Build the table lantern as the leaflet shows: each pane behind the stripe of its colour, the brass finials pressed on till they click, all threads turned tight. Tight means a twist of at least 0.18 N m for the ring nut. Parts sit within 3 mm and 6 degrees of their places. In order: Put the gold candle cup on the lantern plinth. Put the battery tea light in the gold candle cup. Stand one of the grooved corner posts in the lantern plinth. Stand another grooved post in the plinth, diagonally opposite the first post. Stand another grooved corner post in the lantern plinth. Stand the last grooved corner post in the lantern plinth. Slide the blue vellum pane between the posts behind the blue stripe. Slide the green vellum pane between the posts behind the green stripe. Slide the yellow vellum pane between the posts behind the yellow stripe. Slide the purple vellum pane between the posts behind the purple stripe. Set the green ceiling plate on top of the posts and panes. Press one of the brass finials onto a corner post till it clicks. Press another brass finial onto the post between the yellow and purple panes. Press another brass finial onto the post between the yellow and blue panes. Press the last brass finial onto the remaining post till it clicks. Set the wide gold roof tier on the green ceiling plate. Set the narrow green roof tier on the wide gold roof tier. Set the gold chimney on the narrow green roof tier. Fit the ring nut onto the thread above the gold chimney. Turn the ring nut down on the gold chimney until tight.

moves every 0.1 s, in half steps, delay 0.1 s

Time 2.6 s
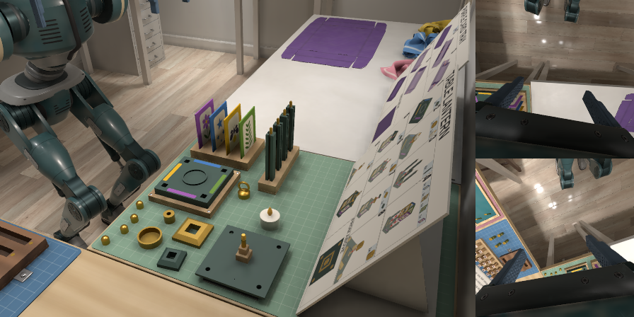C535 R382567465500600500556500583110e309529470 L453572530500600500556500583110e441531603

hold
B501499500
B504496501
B509492503
B514488504
B519484504
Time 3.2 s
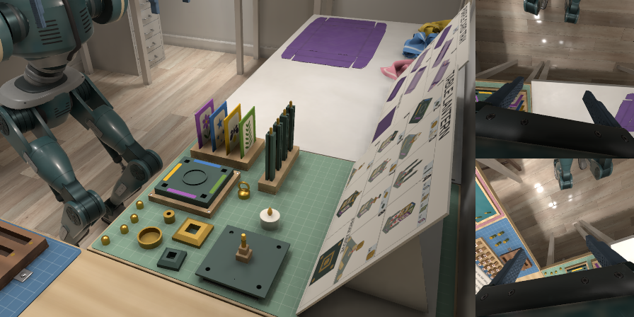C535 R383567462500600500556500583110e310529468 L454572528500600500556500583110e442531601

B522481505
B526478507
B530475508
B533472509
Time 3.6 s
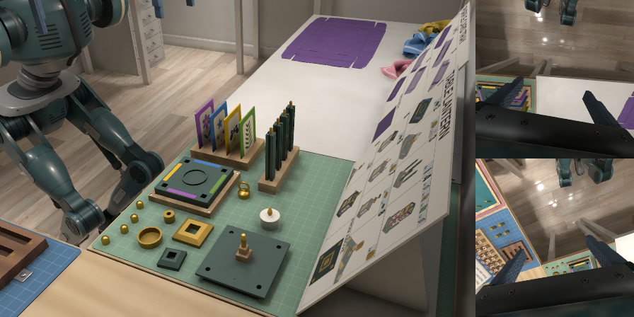C535 R388567451500600500555500584110e315529455 L458572518500600500555500584110e445531591

B536470509
B538468510
B540465510
B542464511
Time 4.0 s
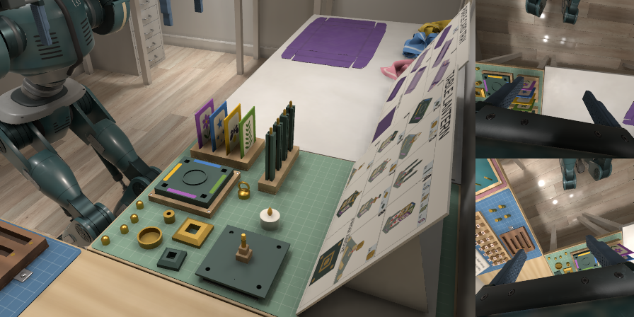C535 R396567435500600500553500585110e324529435 L464572504500600500553500585110e450531574

B543463511
B543463511
B544463511
B544464512
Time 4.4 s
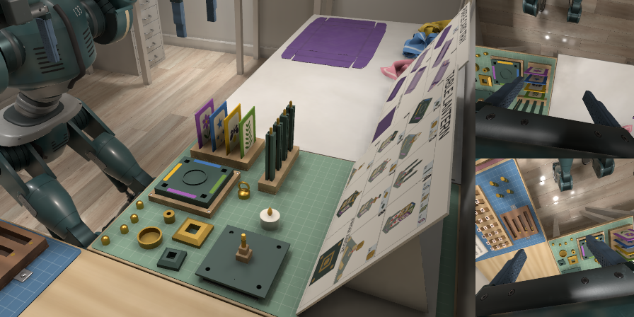C535 R409567410500600500549500587110e336529410 L475573482500600500549500587110e457531553

B543464512
B541465511
B540465510
B539467510
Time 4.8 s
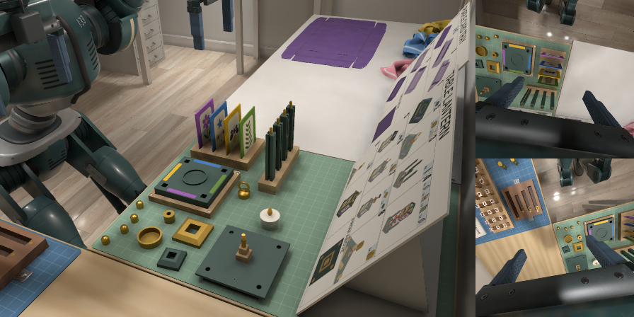C535 R422567389500600500546500589110e349529386 L485572463500600500546500589110e465531533

B535470509
B533472508
B529475507
B526478507
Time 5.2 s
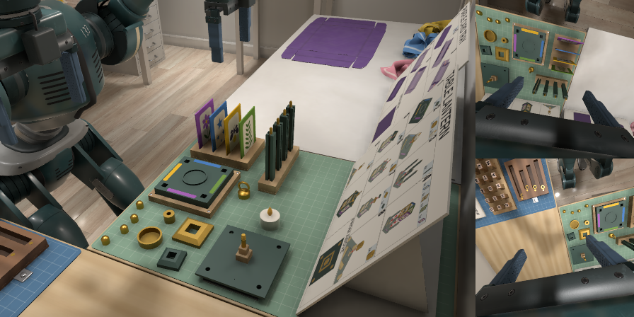C535 R433567371500600500544500590110e360529366 L494573446500600500544500590110e472531516

B522481506
B518485505
B513489503
B509492502
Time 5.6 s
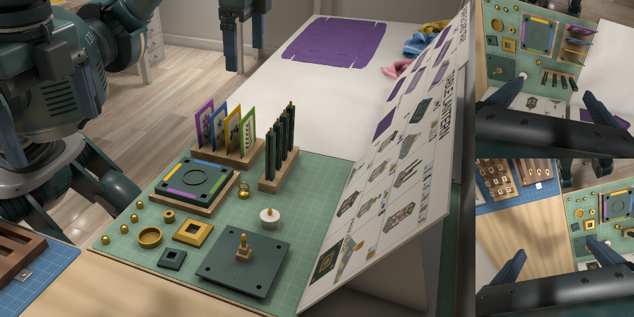C535 R440567360500600500542500591110e368529354 L500573436500600500542500591110e477531506

hold
hold
hold
hold
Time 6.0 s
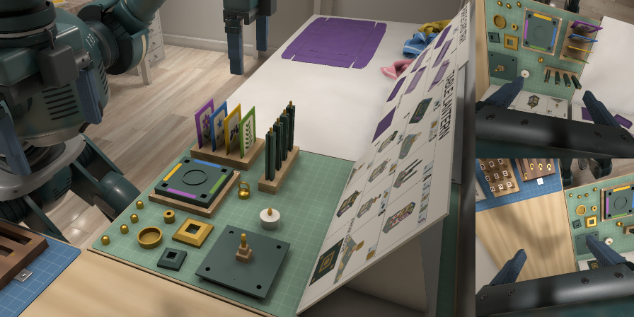C535 R442567357500600500542500591110e369529351 L501573434500600500542500591110e478531504

hold
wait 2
R497498497500502498500
R494496492501506496500
R492494490501510494500
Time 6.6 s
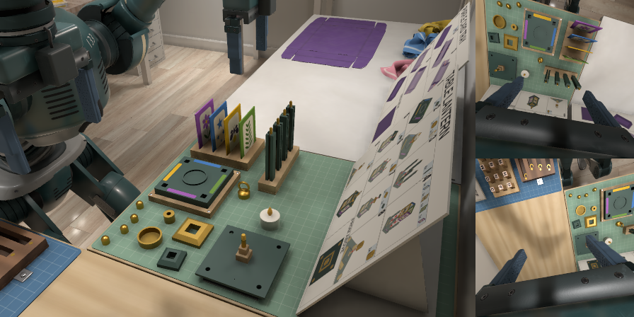C535 R442567357501600500542500591110e369529351 L501573434500600500542500591110e478531504

R489492487502512492500e476504498
R485490484502514490500e469506499
R484488482503516488500e466510498
R483488479505518487500e462514497
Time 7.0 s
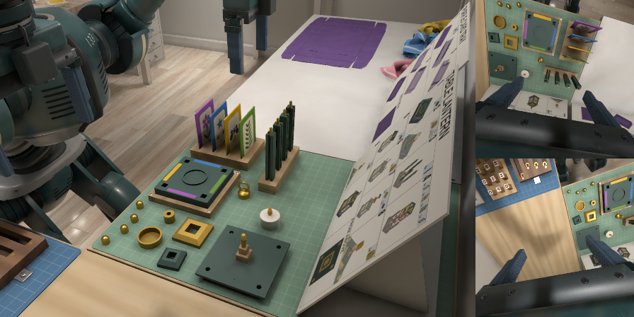C535 R439565354507600501550496587110e364530350 L501572434500600500542500591110e478531504

R481490477506520485500e458518496
R479490476508522484500e454522495
R477490476511522482500e452526492
R477490476511522480500e451532492
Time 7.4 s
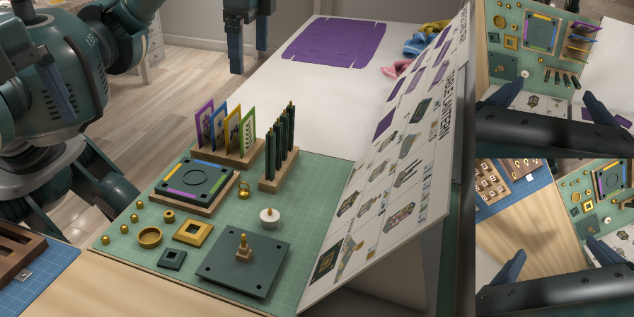C535 R435563349519598504561485577110e355534349 L501573434500600500542500591110e478532504

R479492478514524479500e452538492
R480494481516524477500e455542491
R484494482518524478500e457548489
R485496484520522478500e462552486
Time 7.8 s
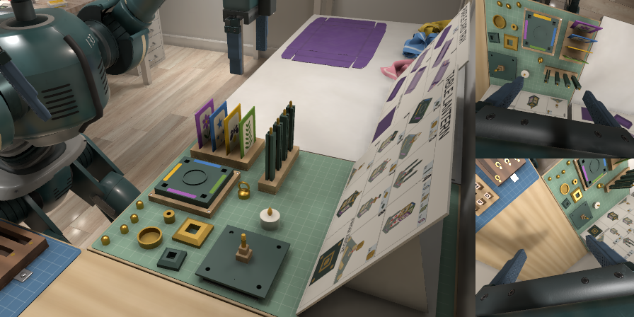C535 R431561344536593510570466563110e344543347 L501573434500600500542500591110e478532504

R491498487522520477500e467558485
R498498493523518475500e473560485
R503498497525516475500
R510496502529514476500e491568479
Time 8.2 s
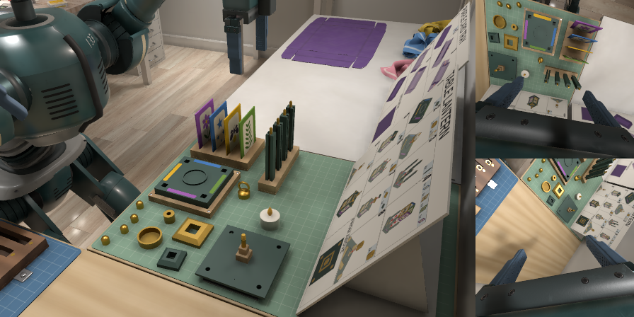C535 R429560341554582518570444544110e337555343 L501573434500600500542500591110e478531504

R516496510530512479500e499562481
R522492520528506478500
R527488525528502480500e520560476
R533486533529500483500e531554475
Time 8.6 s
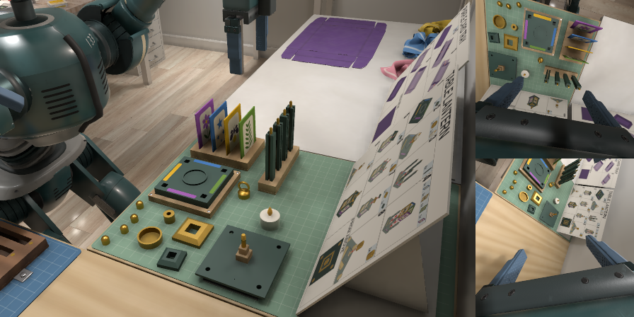C535 R432559344569566529562425524110e336570339 L501573434500600500542500591110e478532504

R539494541528496488500e541550475
R546512547524492496500e552546474
R552538548517488506500e557534477 Le500496500
R551554550509484515500e556520481 Le498498500
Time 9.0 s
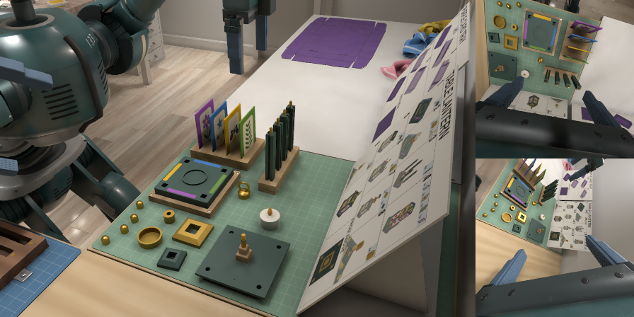C535 R440559352573553544555417509110e346581333 L501572434500600500542500591110e478531504

R547560557503482519500e561514480
R545564561501484521500e560508484
R540562562499484520500e559500488 Le500498500
R535558565495482521500e560492490 Le498500500
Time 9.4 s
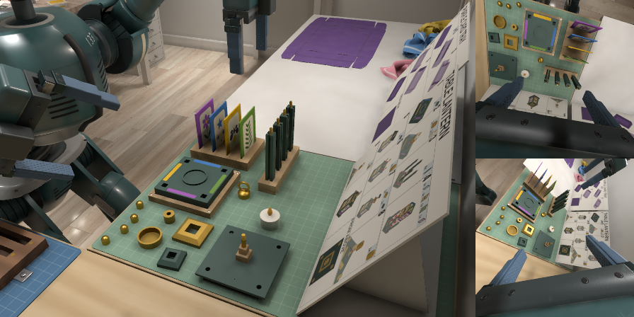C535 R451571365559560554564424513110e359584329 L501572434500600500542500591110e477531504

R529556565488482522500e562484493 Le496500499
R523554564487484519500e556480498 Le502506499
R516554560485486519500e553474501
R512554552483488520500e553472503
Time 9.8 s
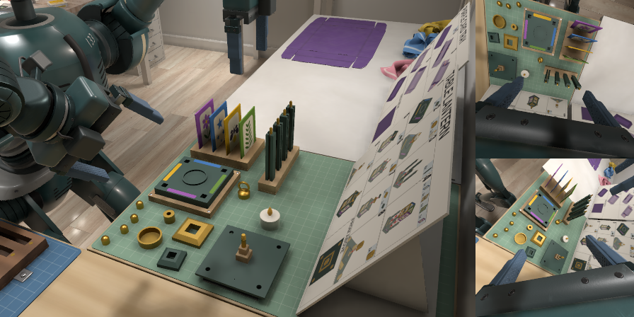C535 R457582377544570556572435525110e372581328 L501573434500600500542500591110e477531503

R507554547479488519500e549468504
R500552539479490517500e543460509
R499548531477492517500e539460510
R494546523475492516500e538462512
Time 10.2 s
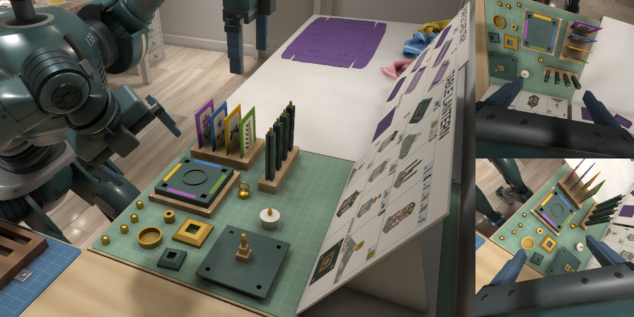C535 R459596390526585547578453542110e383574329 L501572434500600500542500591110e478531504

R492542515476494515500e532458514
R492540508476496513500e525458515
R491536502476496513500e523462514
R491532496479498511500e521464516
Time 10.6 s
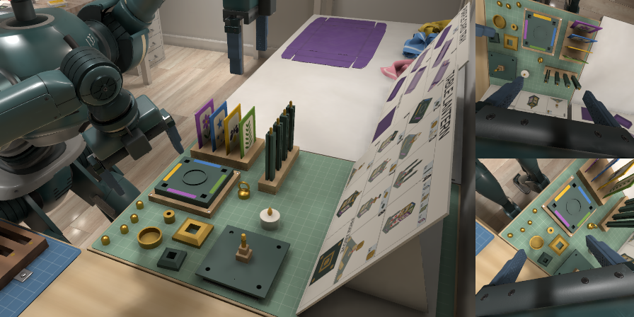C535 R458604393515593533580469552110e390565332 L501573434500600500542500591110e478531504

R490528491479500511500e517464515
R488524489479500509500e513468514
R489520487482500508500e511470515
R491516485484500506500e507474512
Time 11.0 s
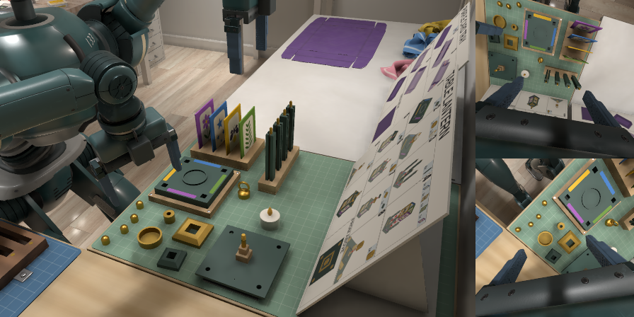C535 R456611392506598517581485557110e394557336 L501572434500600500542500591110e478531504

R493514488486500505500e507478512
R493512488488500505500e506482510
R495508488491502504500e504484509
R496504491493502502500e502488507
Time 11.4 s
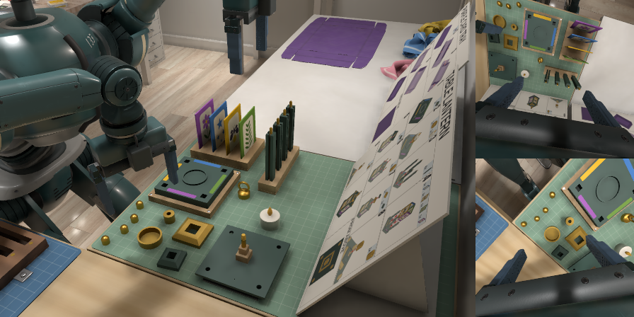C535 R454615389502600505582496558110e396552338 L501573434500600500542500591110e478531504

R497502495496500501500e501492504
hold
R500502500
hold
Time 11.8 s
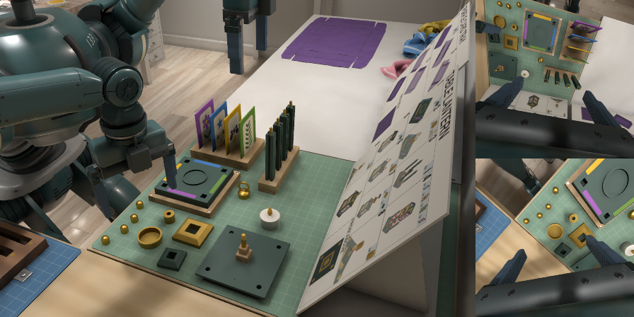C535 R453616387500600500582500557110e396550339 L501572434500600500542500591110e478531504

hold
hold
R502530500498500500460 L500506523500514500500
R502560500498500500460 L499512551500530500500
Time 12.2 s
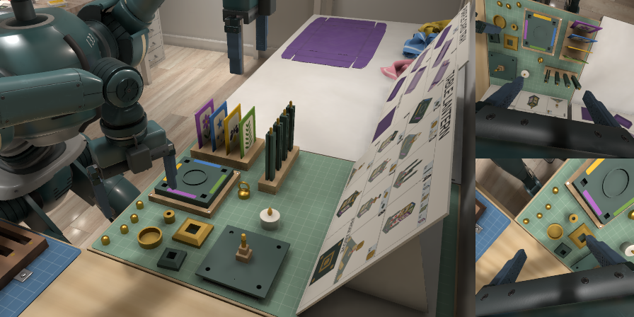C535 R453616387500600500582500557110e396551339 L501572434500600500542500591110e478531504

R501568502500500500460 L500518581500546500500
R500560502500500500467 L500522599500558500500
R500536500 L500524607500564502500e506532607
R500512500 L501526612501566502500e498536605
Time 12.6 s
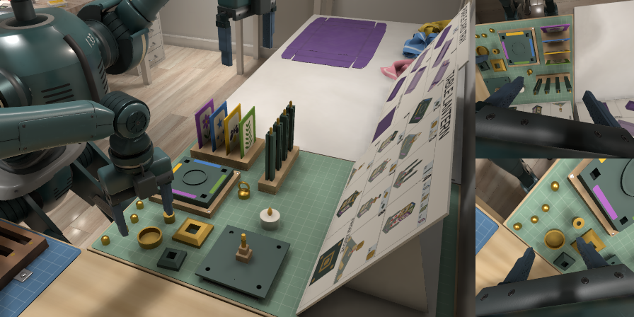C535 R453630388500600499582500557072e400556338 L501577453501600500573500568110e480535521

L499526611502566500500e493544603
L499528609500566500500e490552598
L500532607500566500500e484558595
L498538597502558500500e480556581
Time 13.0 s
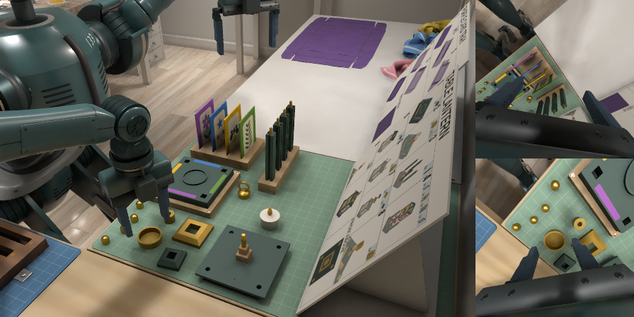C535 R454631388500600499582500557062e400556338 L501583477501600499597500524110e479545544

L499546562502536500500
L500546525502516500500
L501528504
L500508500
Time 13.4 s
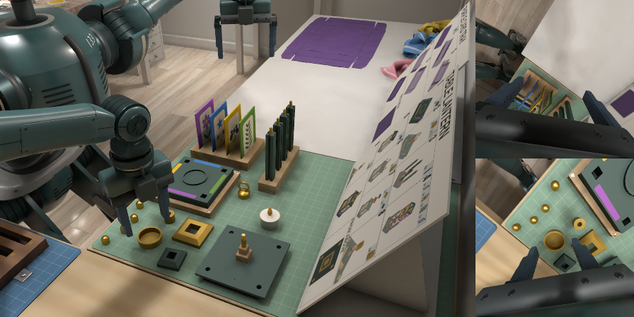C535 R454631388500600499582500557062e400556338 L501592488500600500600500501110e476555557

hold
hold
R500520500
R500538500e512510501
R500540500e512510501
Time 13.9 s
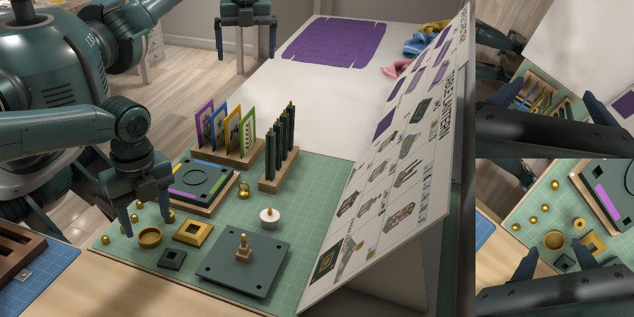C535 R454632388500600499582500557062e401557338 L501593488500600500600500501110e476556557

R500530500
R500516500
hold
hold
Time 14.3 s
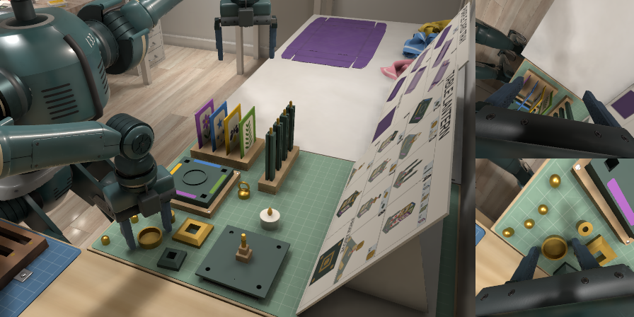C535 R454639387500600499582500557062e403559338 L501593488500600500600500501110e476556557

R500500500500500500478
hold
hold
hold
hold
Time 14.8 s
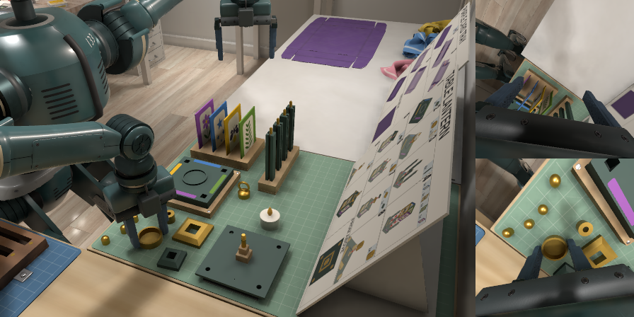C535 R454639388500600499582500557045e403559338 L501593488500600500600500501110e476556557

hold
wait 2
R500472500
R505446505
R521442540
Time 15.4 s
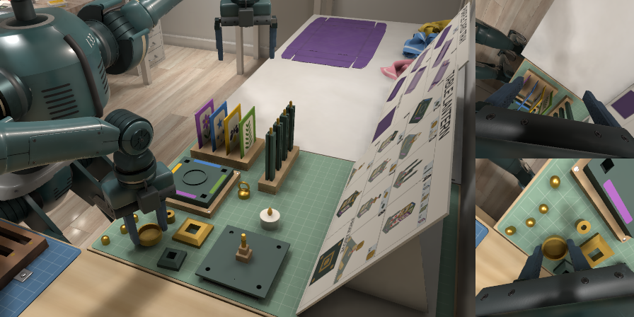C535 R454635388500600499582500557044e402558338 L501593488500600500600500501110e476556557

R540452578e566462550
R551468601e588464569
R555482611e594478579
R556490613e590490585
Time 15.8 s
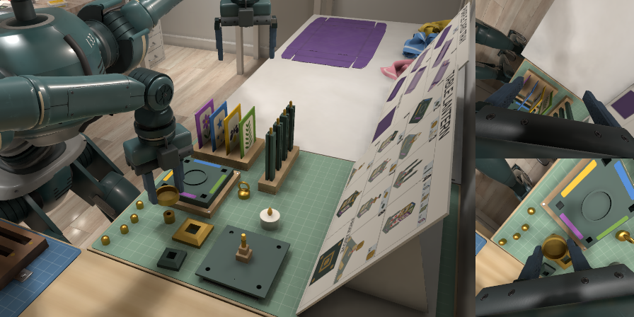C535 R462626405500600499582501557044e414551348 L501593488500600500600500501110e476556557

R552496604e577496581
R534512568
R516524533
R506518510
